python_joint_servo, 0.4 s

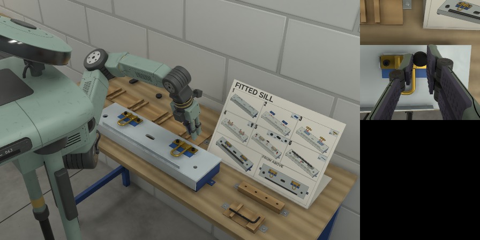R joints -49 107 65 128 78 95 -91, 607 -118 141, 30 -1 -95, 13 -99 5, 19. Torso joints 619. Base. Camera -156 -898 976, 54 60 -59, 75 -67 1
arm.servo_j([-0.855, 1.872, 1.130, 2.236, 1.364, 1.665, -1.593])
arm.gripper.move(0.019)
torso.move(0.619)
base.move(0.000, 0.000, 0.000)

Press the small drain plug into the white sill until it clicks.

arm.servo_j([-0.621, 1.921, 1.162, 2.076, 1.098, 1.729, -1.708])
arm.gripper.move(0.009)
